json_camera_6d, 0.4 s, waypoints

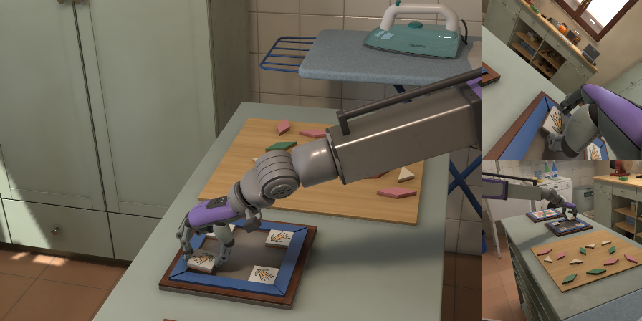R -71 176 1299, -11 85 51, -96 -23 18, 43, tips 15 16 122, 24 74 123, 7 74 123, -8 29 64, -17 31 56. Base. Camera 814, -4 -88 -48
{"arm": {"position": [-0.071, 0.176, 1.299], "rotation": [-0.268, 0.469, -0.841, -0.957, -0.230, 0.176], "gripper": 0.043, "thumb": [0.015, 0.016, 0.122], "index": [0.024, 0.074, 0.123], "middle": [0.007, 0.074, 0.123], "ring": [-0.008, 0.029, 0.064], "little": [-0.017, 0.031, 0.056]}, "base": [0.000, 0.000, 0.000]}

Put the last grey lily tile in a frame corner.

{"arm": {"position": [-0.072, 0.186, 1.303], "rotation": [-0.268, 0.466, -0.843, -0.957, -0.228, 0.178], "gripper": 0.028, "thumb": [0.016, 0.026, 0.120], "index": [0.024, 0.069, 0.122], "middle": [0.007, 0.068, 0.122], "ring": [-0.008, 0.029, 0.063], "little": [-0.017, 0.031, 0.058]}, "base": [0.000, 0.000, 0.000]}
